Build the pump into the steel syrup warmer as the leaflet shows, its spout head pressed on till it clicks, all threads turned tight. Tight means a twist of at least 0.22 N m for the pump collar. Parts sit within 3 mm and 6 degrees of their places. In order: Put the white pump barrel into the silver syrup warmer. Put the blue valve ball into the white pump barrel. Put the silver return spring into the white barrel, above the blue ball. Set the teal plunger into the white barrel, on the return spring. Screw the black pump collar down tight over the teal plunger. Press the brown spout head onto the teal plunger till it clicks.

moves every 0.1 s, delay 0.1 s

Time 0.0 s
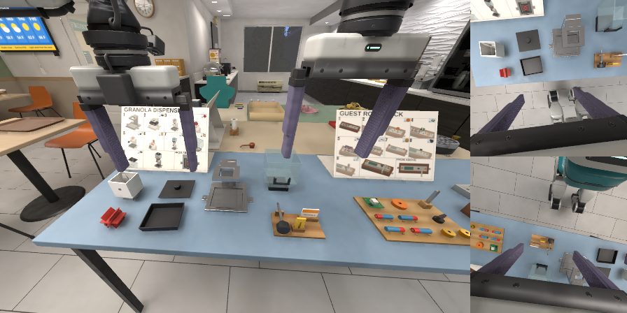C531 R540536312500600500400500499128e594483263 L461544313500600500600500502128e402491268 E500532

hold
R500498500 L500498500
R500493500e500493500 L500493500e500493500
R500487500e500486500 L500487500e500486500
R500482500e500481500 L500482500e500481500
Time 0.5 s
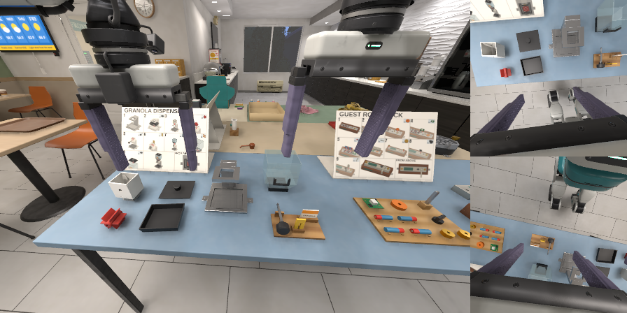C532 R540535312500600500400500499128e594482263 L461544313500600500600500502128e402491268 E500532

R500477500e499479500 L500477500e501479500
R500473500e499478500 L500473500e501478500
R500476500e500479500 L500476500e501479500
R500480500e500480500 L500480500e500480500
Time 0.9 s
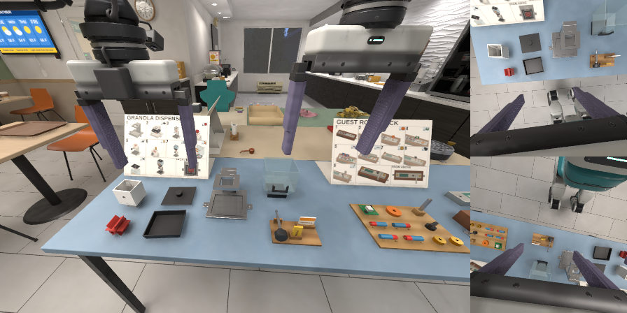C531 R540534312500600500400500499128e593482263 L461542313500600500600500502128e402490268 E500532

R500481500e500480500 L500481500e500480500
R500480500e500480500 L500480500e500480500
R500481500e500480500 L500481500e500480500
R500481500e500480500 L500481500e500480500
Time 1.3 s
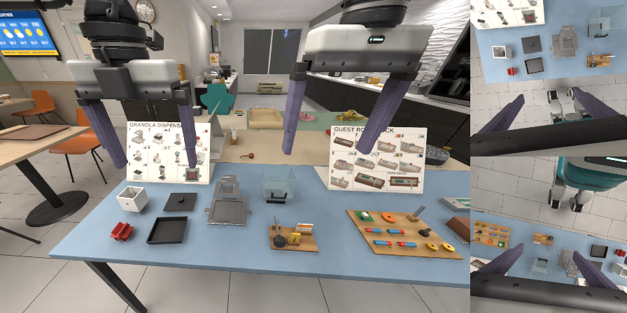C531 R540534312500600500400500499128e593482263 L461542313500600500600500502128e402490268 E500532

R500481500e500480500 L500481500e500480500
R500480500e500480500 L500480500e500480500
R500480500e500480500 L500480500e500480500
R500480500e500480500 L500480500e500480500
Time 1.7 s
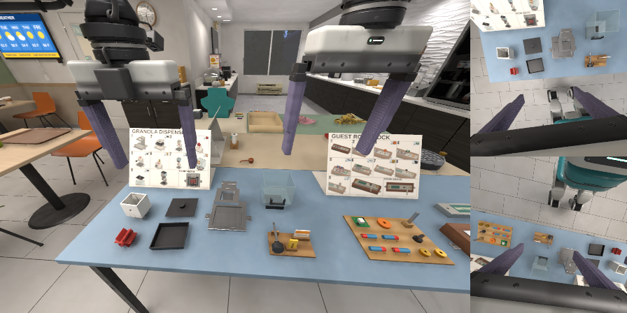C531 R540534312500600500400500499128e593482263 L461542313500600500600500502128e402490268 E500532

R500481500e500480500 L500480500e500480500
R500483500e501481500 L500483500e499481500
R500488500e502483501 L500489500e498484501
L500495500
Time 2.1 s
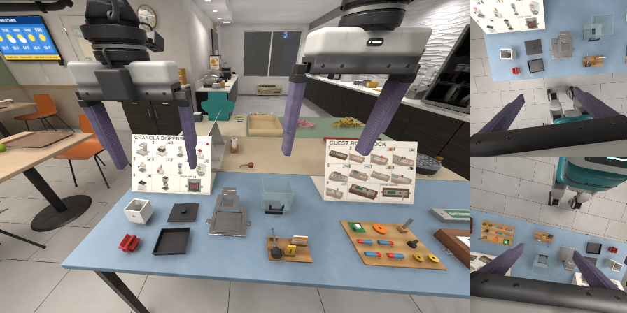C531 R539535312500600500400500499128e594482263 L461544313500600500600500502128e402491268 E500532

L500499500
hold
hold
hold
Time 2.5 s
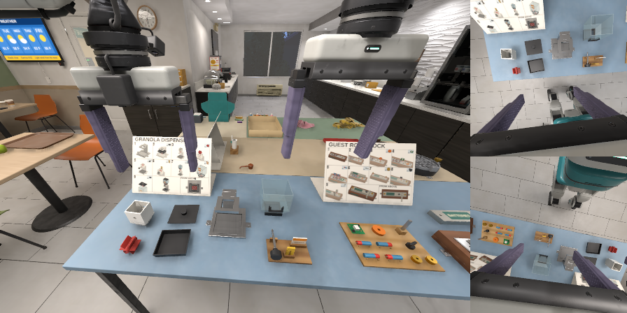C531 R540536312500600500400500499128e594483263 L461544313500600500600500502128e402491268 E500532

hold
B501500504
B503500511
B506500520
B509500528
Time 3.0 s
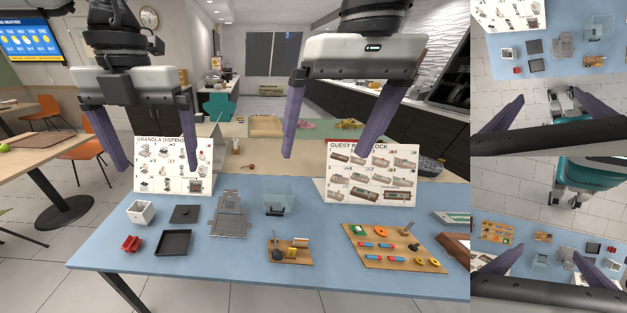C531 R539536312500600500400500499128e593483264 L461544313500600500600500502128e401491268 E500532

R499500501 B512500536
L499500500 B514501544
B516501552
B517501558
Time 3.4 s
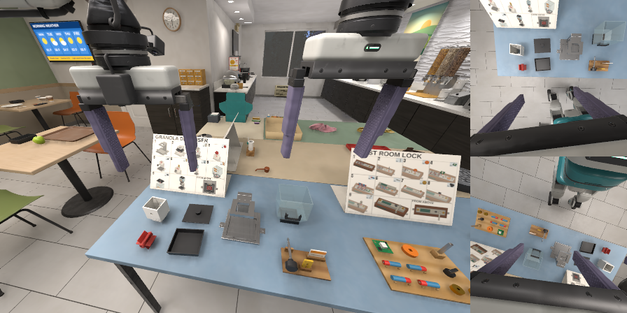C531 R539536312500600500400500499128e592483266 L460544313500600500600500502128e400491267 E500532

L499500500 B519501563
B521501568
R499500501 B523501573
B524502576
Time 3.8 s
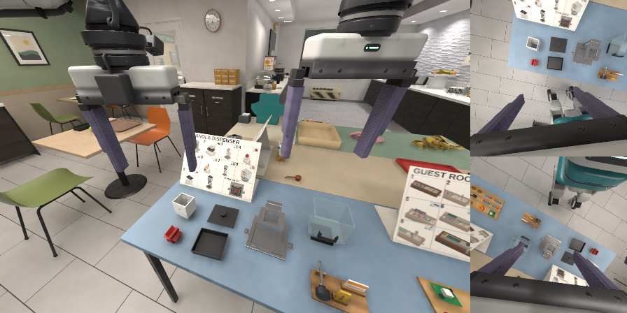C531 R539536312500600500400500499128e592483267 L460544313500600500600500502128e399491267 E500532

B524502579
B524502581
B525502582
B525502581
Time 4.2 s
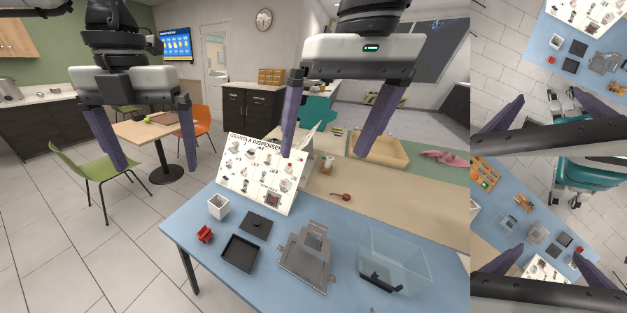C531 R539536312500600500400500499128e592483267 L460544313500600500600500502128e399491267 E500532

B525502580
B524502578
B523502575
B522501571
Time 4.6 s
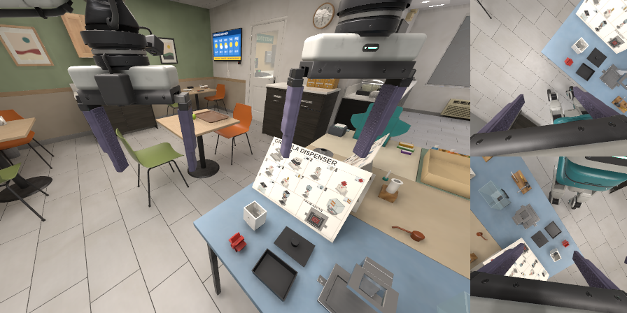C532 R539536312500600500400500499128e592483267 L460544313500600500600500502128e399491267 E500532

B520501567
B519501562
B517501556
B515501549
